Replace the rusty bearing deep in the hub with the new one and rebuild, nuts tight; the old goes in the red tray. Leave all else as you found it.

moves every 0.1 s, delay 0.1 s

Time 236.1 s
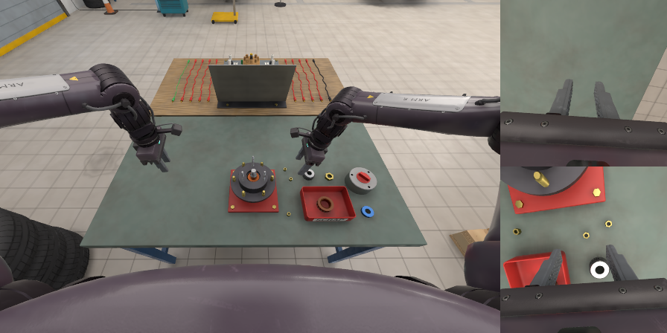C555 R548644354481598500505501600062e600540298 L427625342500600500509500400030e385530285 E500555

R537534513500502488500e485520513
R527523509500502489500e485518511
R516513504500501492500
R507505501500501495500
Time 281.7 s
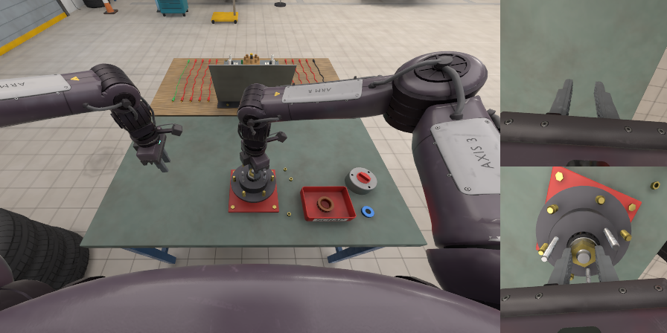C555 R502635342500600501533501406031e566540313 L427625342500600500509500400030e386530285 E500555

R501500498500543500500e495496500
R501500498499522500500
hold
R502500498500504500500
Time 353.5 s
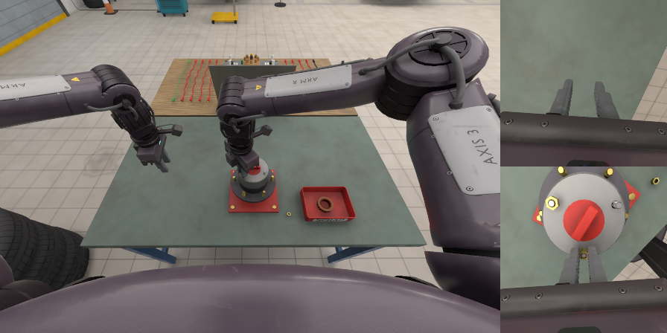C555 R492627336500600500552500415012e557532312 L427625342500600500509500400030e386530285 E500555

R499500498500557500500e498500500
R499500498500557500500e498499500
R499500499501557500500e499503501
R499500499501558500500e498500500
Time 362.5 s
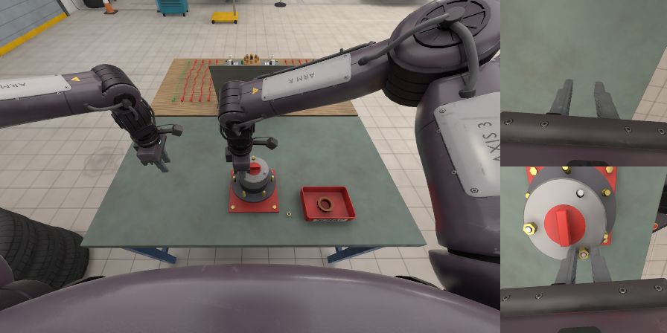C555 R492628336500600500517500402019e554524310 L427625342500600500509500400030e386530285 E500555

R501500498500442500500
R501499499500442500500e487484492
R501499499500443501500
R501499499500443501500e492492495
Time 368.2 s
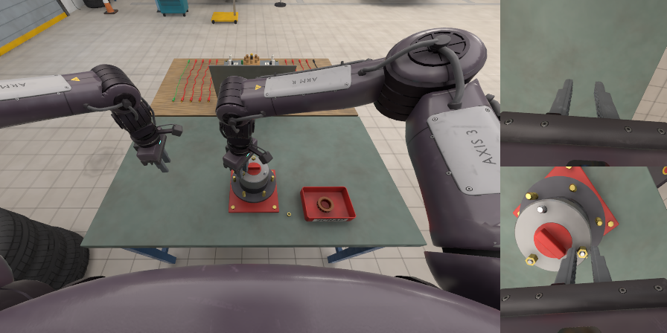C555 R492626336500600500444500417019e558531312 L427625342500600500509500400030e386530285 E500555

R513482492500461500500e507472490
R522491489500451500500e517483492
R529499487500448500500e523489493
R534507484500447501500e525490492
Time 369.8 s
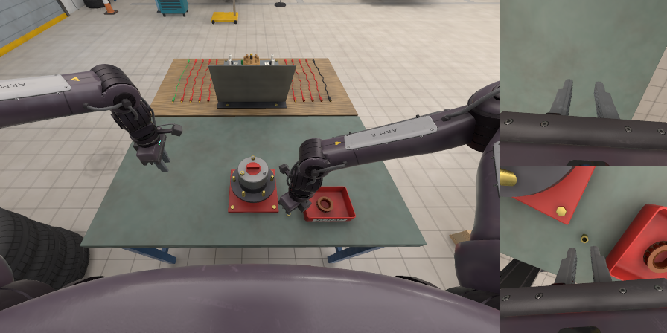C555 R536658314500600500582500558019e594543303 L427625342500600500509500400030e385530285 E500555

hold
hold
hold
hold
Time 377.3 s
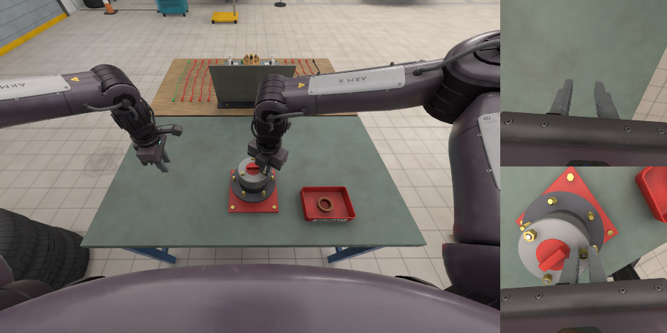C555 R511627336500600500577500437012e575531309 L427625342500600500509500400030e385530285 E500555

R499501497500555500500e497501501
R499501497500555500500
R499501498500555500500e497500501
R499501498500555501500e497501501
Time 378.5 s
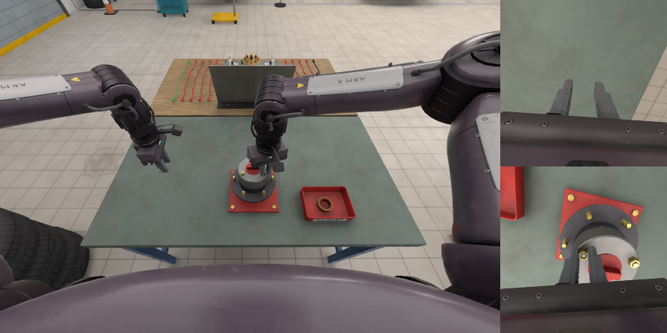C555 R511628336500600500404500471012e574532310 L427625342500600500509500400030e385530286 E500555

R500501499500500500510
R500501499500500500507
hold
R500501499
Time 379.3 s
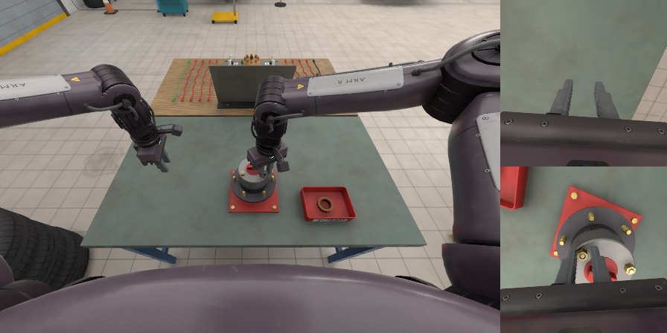C555 R511628336500600499415500448019e575531309 L427625342500600500509500400030e386530285 E500555

R501499499500443500500e492484497
R501499499500443501500
R501499499500442501500
R501499499500442500500e490486497
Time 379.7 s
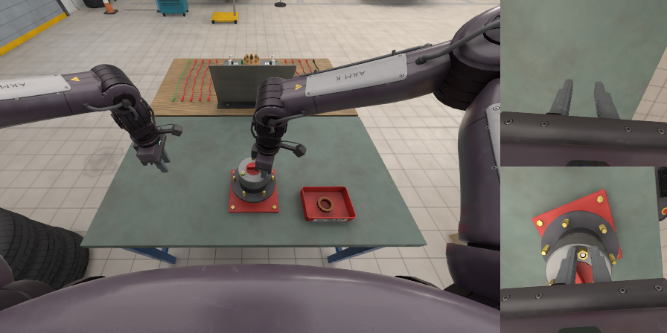C555 R511628336500600500485500401019e572524308 L427625342500600500509500400030e386530285 E500555

R501499499500443500500
R501499499500443500500e489486496
R501500499500443501500
R501499499500443501500e495495499
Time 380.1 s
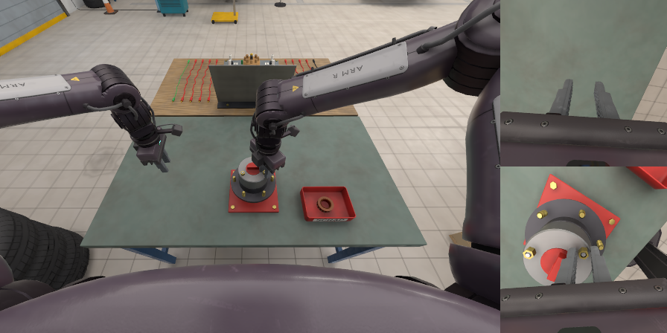C555 R511628336500600500566500425019e568518306 L427625342500600500509500400030e386530285 E500555

R501499499500443500500e499501501
R501499499500443500500e498501501
R501500499500443501500e499502501
R501499499500443501500e501503501
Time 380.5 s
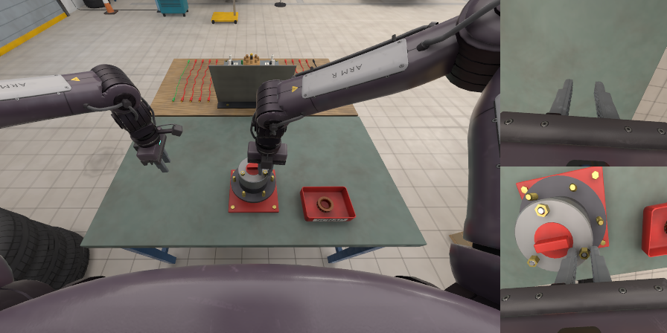C555 R511628336500600500600500502019e566516306 L427625342500600500509500400030e386530285 E500555

R501499498500443500500e498501501
R501499498500442500500e498501501
R501500499500442500500e497499500
R501500499500443501500e498500500
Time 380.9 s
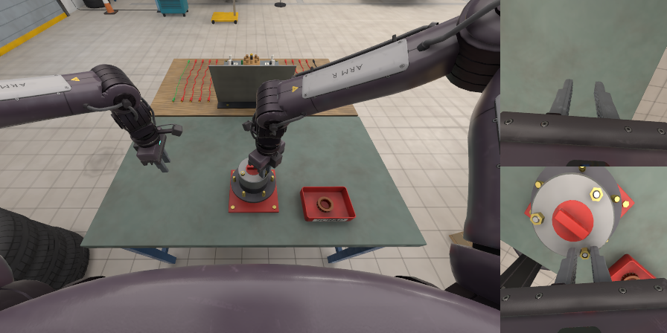C555 R511628336500600500562500578019e567516306 L427625342500600500509500400030e386530285 E500555

R501499499500443501500e501503501
R501499499500443500500e499502501
R501499499500442500500e497501501
R501499499500443500500e499503502
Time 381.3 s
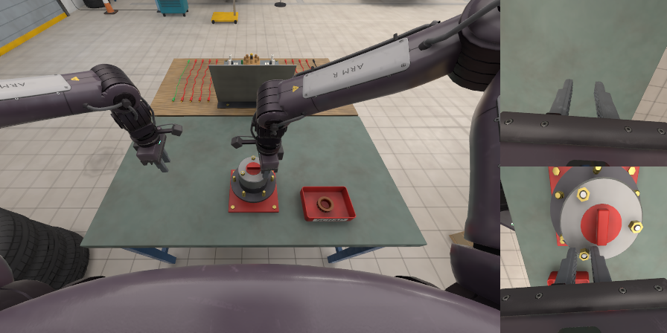C555 R511627336500600500480500598019e566516305 L427625342500600500509500400030e386530285 E500555

R501500499500447500481
R501500499500467500500
R501499498500488500500
hold
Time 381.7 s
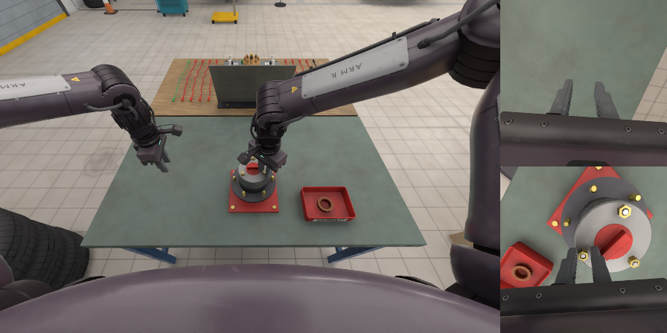C555 R511628336500600500427500568019e566515305 L427625342500600500509500400030e386530285 E500555

hold
hold
R501499499500504500500
R501499499500524500500
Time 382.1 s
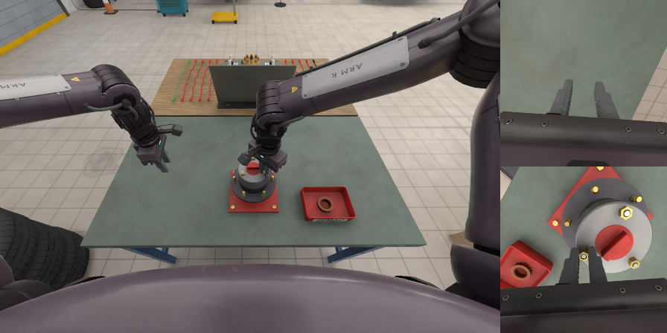C555 R511628336500600500427500569012e566515305 L427625342500600500509500400030e386530285 E500555

R501499499500546500500
R501499499500556500500
R501499499500557500500
R502499498500557500500
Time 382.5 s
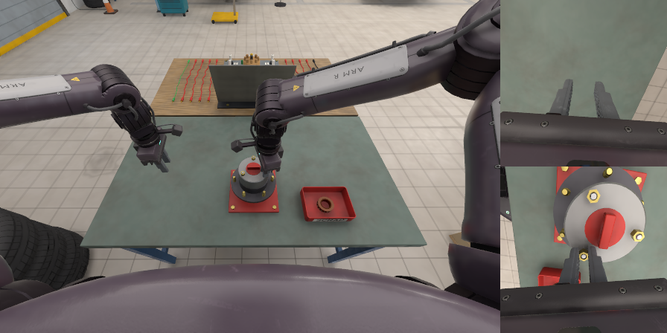C555 R511628336500600500487500599012e569520307 L427625342500600500509500400030e386530285 E500555

R502499498500557500500
R502499498500558500500
R501499497500558500500
R501499497500557500500
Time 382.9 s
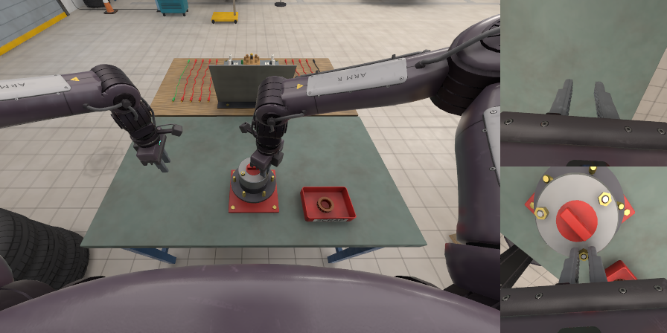C555 R511628336500600500567500574012e573527308 L427625341500600500509500400030e386530285 E500555

R501499497500557499500e501512503
R501499496500557499500e499506502
R500499496500557500500e498502501
R500499496500557500500e497501501
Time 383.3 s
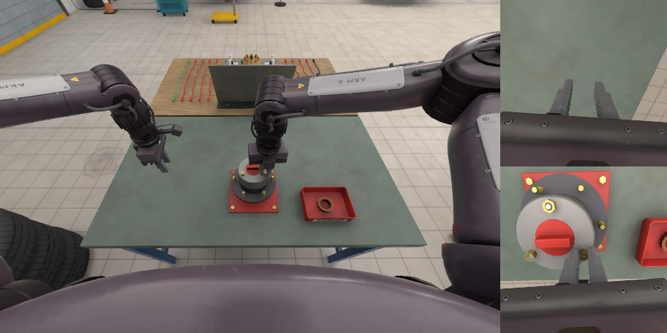C555 R511628336500600500600500496012e575532309 L427625341500600500509500400030e385530284 E500555

R500499496500557500500e497501501
R499499496499557500500e497500501
R499499497499557500500e496500501
R499500497500557500500e498503501
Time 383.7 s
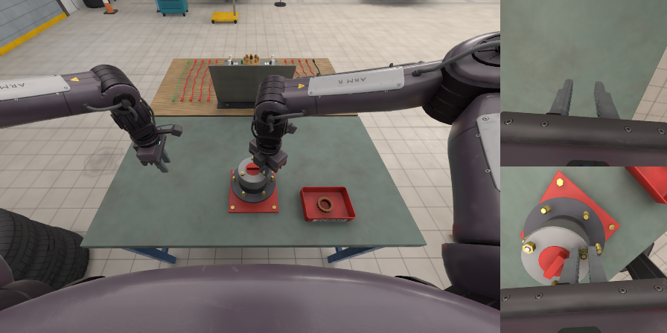C555 R511628336500600500561500421012e575532309 L427625341500600500509500400030e385530285 E500555

R499500497500557500500e497501501
R498500497500557500500e497500501
R498500498500557500500e497499501
R498500498500557500500e498502501
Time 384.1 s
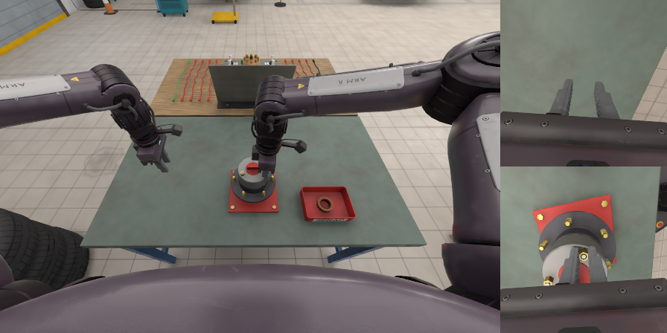C555 R511628336500600500479500402012e575532309 L427625342500600500509500400030e385530285 E500555

R498500498500557500500e497500501
R498500499500558500500
R499499499500553500500e500509502
R499499499501533500500
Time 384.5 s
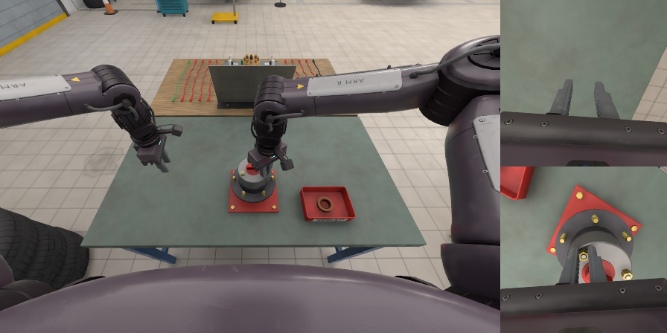C555 R511628336500600499412500453012e575533310 L427626342500600500509500400030e385530285 E500555

hold
R499499500500502501500
hold
hold
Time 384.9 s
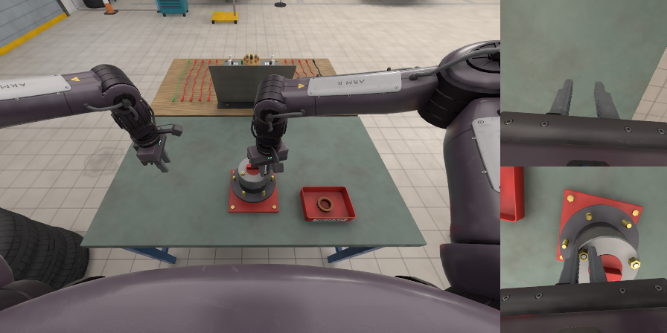C555 R511628336500600499404500472012e575534310 L427625342500600500509500400030e386530285 E500555

R499499500501499500510
R499499500501499500507
hold
R500500499
R501500498500495501500
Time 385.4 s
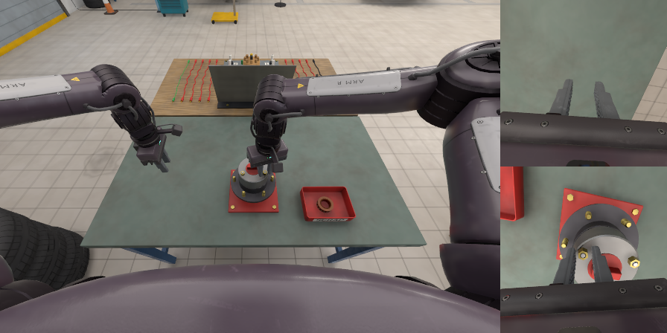C555 R511628336500600500404500471020e575534310 L427625342500600500509500400030e386530285 E500555

R501499498500475501500
R502499499500454500500e494488499
R501500499500445500500
R500499499500443500500
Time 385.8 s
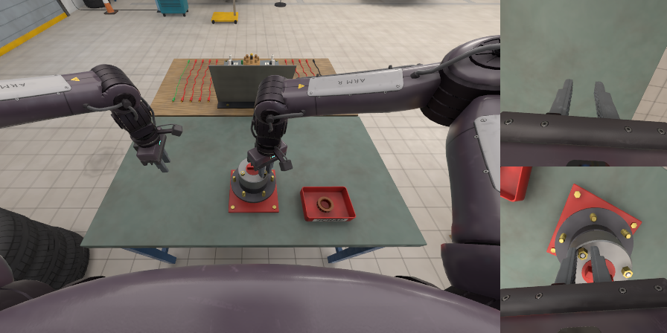C555 R511628336500600500421500439019e575532309 L427625342500600500509500400030e385530285 E500555

R501499498500443500500e492486498
R501499499500443501500
R501499499500442501500
R501500499500443500500e490486497
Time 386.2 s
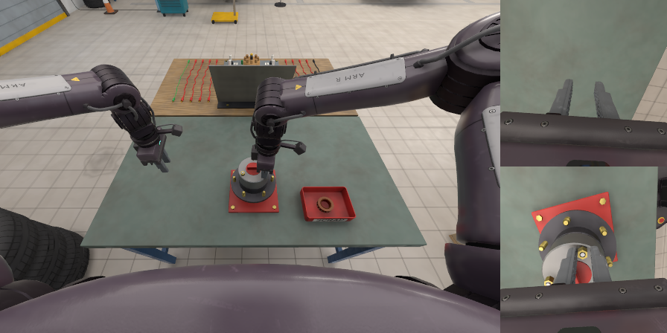C555 R511628336500600500496500400019e572526308 L427626342500600500509500400030e386530285 E500555

R501499499500443500500
R501499499500443500500
R501499499500442501500e489485496
R501500499500442501500e491490497
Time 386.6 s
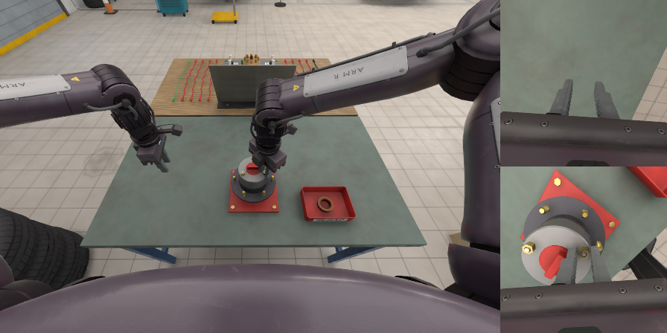C555 R511628336500600500574500432019e569519307 L427625342500600500509500400030e386530285 E500555

R501499499500443500500e495497499
R501499499500443500500e499502501
R501499499500443501500e500501501
R501500499500443501500e499500501
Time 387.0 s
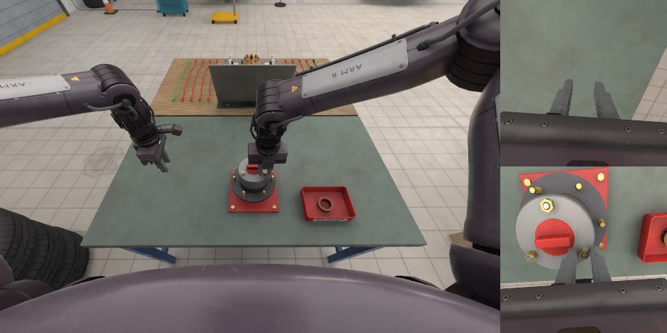C555 R511628336500600500599500513019e567516306 L427625342500600500509500400030e386530285 E500555

R501499499500443500500e499504502
R501499499500443500500
R501500499500442501500e498500500
R501499499500442501500e501504502
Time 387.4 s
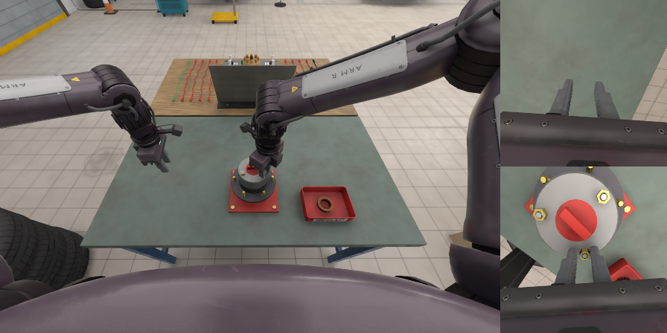C555 R511628336500600500554500584019e566516306 L427625342500600500509500400030e386530285 E500555

R502500498500443500500e499502501
R501499499500443500500e497501501
R500499499500443500500e498501501
R501499499500447500481e498501501
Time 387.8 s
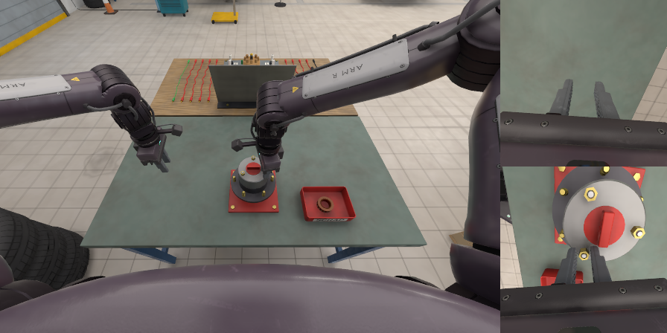C555 R511628336500600500470500595019e566516306 L427625342500600500509500400030e386530285 E500555

R502500498500467500500
R501500498500488500500
hold
R501499499500504500500
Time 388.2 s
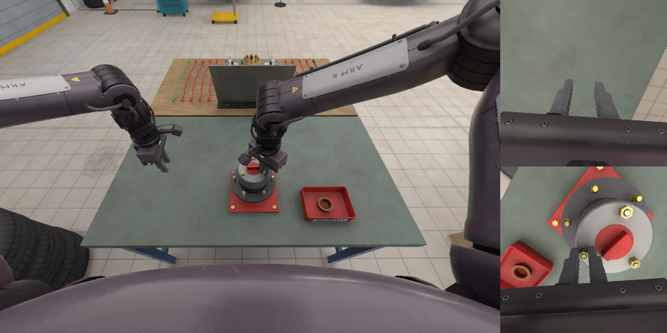C555 R511628336500600500427500568012e566516306 L427625342500600500509500400030e386530285 E500555

R501499499500525500500
R501499499500546500500
R501500499500555500500
R501500499500557500500
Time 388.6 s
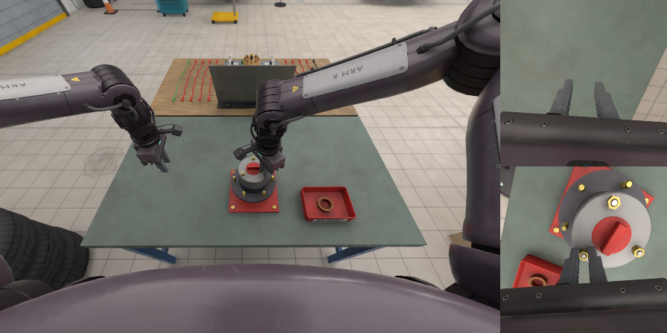C555 R511628336500600500455500590012e568519306 L427626342500600500509500400030e386530285 E500555

R501500498500557500500
R501500498500558500500
R501500498500558500500e505513503
R501499498500557500500
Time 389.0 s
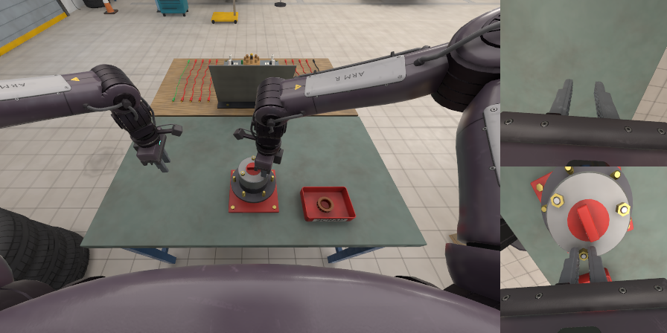C555 R511628336500600500540500592012e572526308 L427625342500600500509500400030e386530285 E500555

R501499497500557500500
R501499497500557500500
R500499497500557500500e499506502
R500499497500557499500e498500501
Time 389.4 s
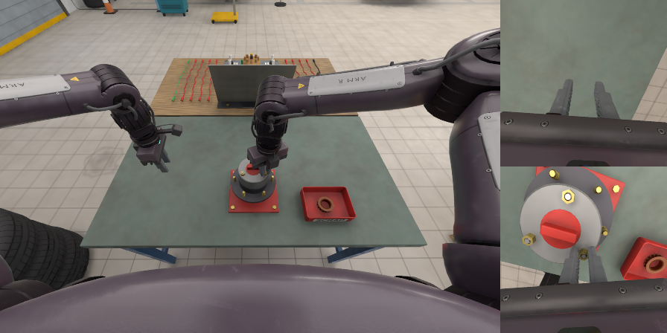C555 R511628336500600500596500529012e575532309 L427625341500600500509500400030e386530285 E500555

R500500497500557499500e498501501
R500500497500557500500e497502501
R500500497500558500500e497501501
R499500497500557500500e497500501
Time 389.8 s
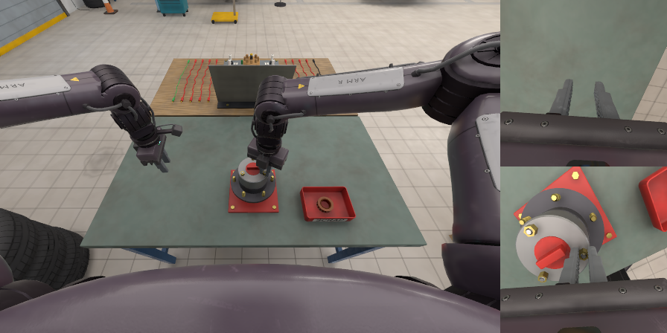C555 R511628336500600500583500445012e575532309 L427625341500600500509500400030e385530285 E500555

R499500497500557500500e497500501
R499500497500557500500e497501501
R499500498500557500500e497501501
R499500498500557500500e497501501
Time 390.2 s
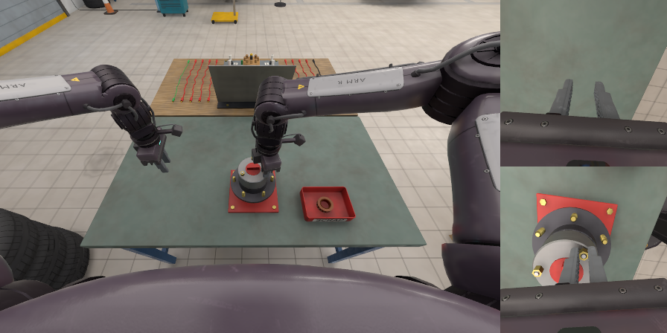C555 R511628336500600500511500401012e575532309 L427626342500600500509500400030e385530285 E500555

R499500498500557500500e499503501
R499500498500557500500e497501501
R499500499500558500500
R499500499500553500500e500509502
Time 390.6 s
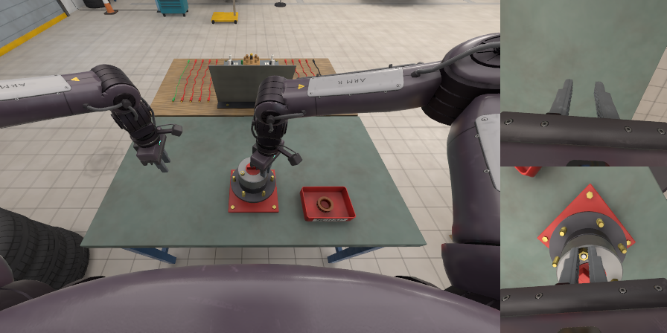C555 R511628336500600500431500428012e575532309 L427625342500600500509500400030e385530285 E500555

R499499499500533500500
hold
R500499499500502500500
hold
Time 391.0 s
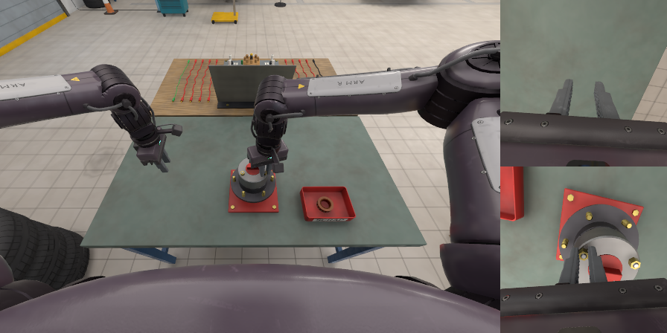C555 R511628336500600500404500471012e575534310 L427625342500600500509500400030e385530285 E500555

hold
R500499499500499500510
R500499499500499500507
hold
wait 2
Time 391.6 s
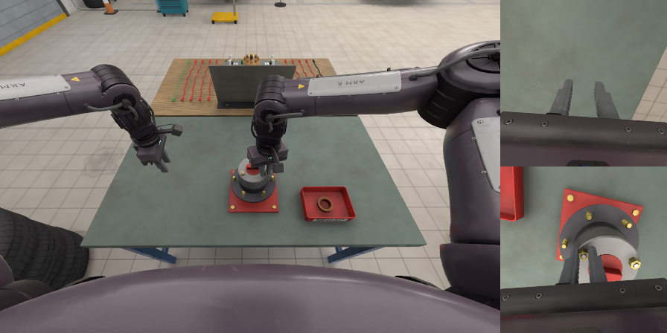C555 R511628336500600500404500471012e575534310 L427625342500600500509500400030e385530285 E500555

hold
R501500499500496500500
R501500499500477500500
R501500498500456501500
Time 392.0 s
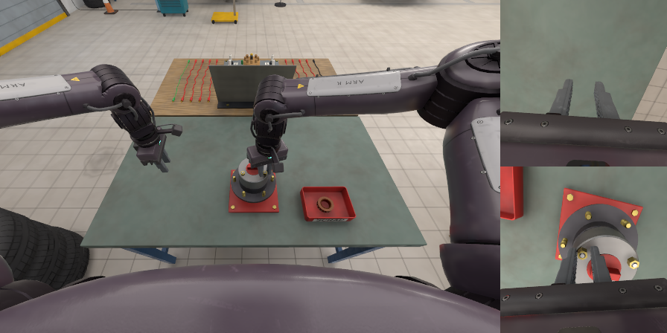C555 R511628336500600500405500468019e575534310 L427625342500600500509500400030e386530285 E500555

R501499498500447501500e495487498
R501499499500445500500
R501499499500445500500
R501499499500445501500e493487498
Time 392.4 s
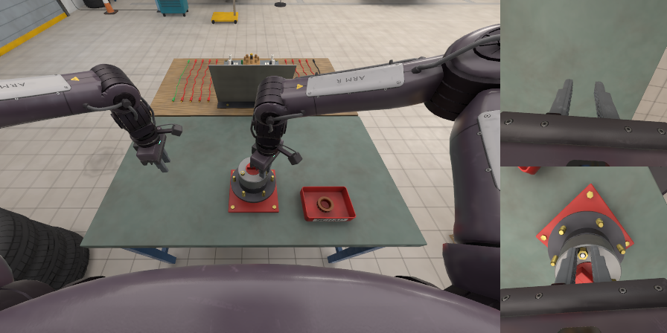C555 R511628336500600500451500413019e573529309 L427625342500600500509500400030e386530285 E500555

R501499499500445501500
R501499499500445501500
R501500499500445500500e490486497
R502500499501445500500
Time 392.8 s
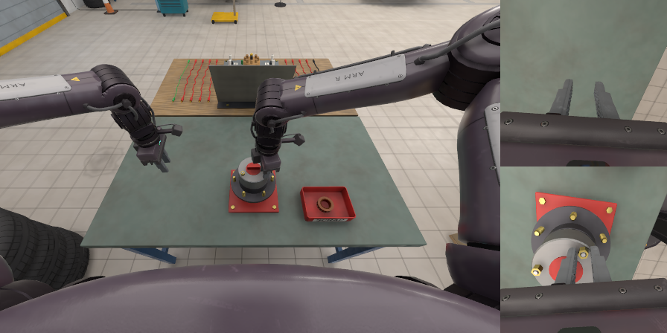C555 R511628336500600499532500405019e571524308 L427625342500600500509500400030e386530285 E500555

R501499499500445500500
R501499499500445500500
R501499499500445501500e494494498
R501499498500445501500e498499500
